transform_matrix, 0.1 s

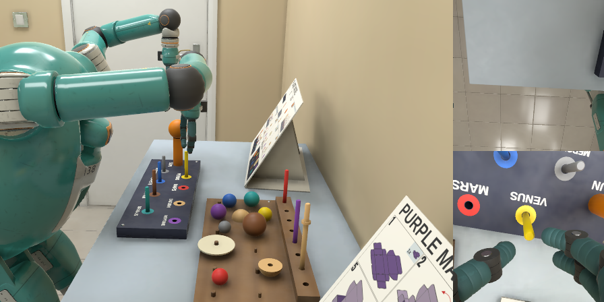R 373 154 117, -5 6 -100, -24 97 7, 27, tips 0 -20 145, 12 19 146, -12 29 147. L 283 460 216, 0 0 -100, 0 -100 0, 126, tips 0 75 145, 12 -74 147, -12 -74 147. Base. Camera 482 -1042 508, 0 95 -32, 100 1 3
right matrix: -0.969 -0.243 -0.046 0.373 -0.245 0.968 0.057 0.154 0.031 0.067 -0.997 0.117; gripper: 0.027; thumb: 0.000 -0.020 0.145; index: 0.012 0.019 0.146; middle: -0.012 0.029 0.147
left matrix: 1.000 0.001 0.000 0.283 0.001 -1.000 -0.001 0.460 0.000 0.001 -1.000 0.216; gripper: 0.126; thumb: 0.000 0.075 0.145; index: 0.012 -0.074 0.147; middle: -0.012 -0.074 0.147
base: 0.000 0.000 0.000

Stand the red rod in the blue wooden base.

right matrix: -0.965 -0.259 -0.046 0.402 -0.262 0.964 0.048 0.137 0.032 0.058 -0.998 0.136; gripper: 0.030; thumb: 0.000 -0.023 0.145; index: 0.012 0.022 0.146; middle: -0.012 0.025 0.147
